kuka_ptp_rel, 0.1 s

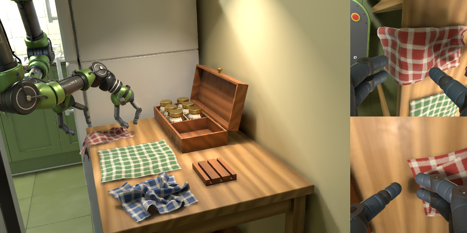R joints -51 1 93 -39 -61 -125, 437 91 55, 17 1 -98, -98 -8 -17, 19, tips 0 -18 145, 12 18 146, -12 18 146. L joints -90 -35 118 -65 -93 -81, 239 90 66, 42 5 -90, 90 11 43, 55, tips 0 37 145, 12 -35 146, -12 -35 146. Torso joints 705. Base. Camera 423 -1239 522, 14 93 -33, 98 -17 -7

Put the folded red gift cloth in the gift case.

R: PTP_REL {A1 0.00, A2 0.24, A3 -1.28, A4 -0.38, A5 0.80, A6 0.78}
R: GRIP(22.4)
L: GRIP(55.3)
